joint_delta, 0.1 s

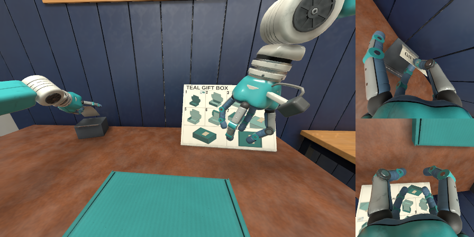R joints 98 55 -99 117 88 -56 39, 424 -143 195, 16 14 -98, 71 67 21, 49, tips 0 -32 123, 32 0 123, 0 31 123, -32 0 123. L joints 43 43 -28 66 15 -44 -133, 713 458 168, 84 24 -49, 47 15 87, 0, tips 0 4 122, 76 0 122, 0 -5 122, -75 0 122. Torso joints 499. Base. Head 0 22. Camera 169 0 331, 93 0 -37, 0 -100 0

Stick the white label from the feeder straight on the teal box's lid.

R500500500500500500500501t500500500i500500500m500500500r500500500 L498501501506490501504500t500490494i500500500m500519487r500500500 B500500500
